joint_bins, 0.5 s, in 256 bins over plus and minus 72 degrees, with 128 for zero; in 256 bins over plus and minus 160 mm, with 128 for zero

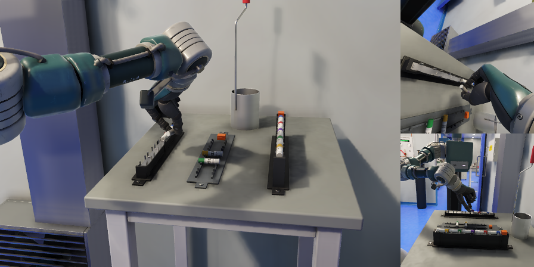R joints 66 29 -70 82 109 -76 -110, 531 35 940, 27 38 -88, -82 58 0, 0, tips 15 35 125, 17 56 126, 6 44 67, -10 41 59, -22 41 54. Torso joints 723. Base. Camera 626 -780 1214, -4 94 -33, 100 4 -3

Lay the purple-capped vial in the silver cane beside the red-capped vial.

130 121 125 118 134 105 99 0 129 128 128 128 128 128 128 128 128 128 129 128 128 128 128 129 128 128 128
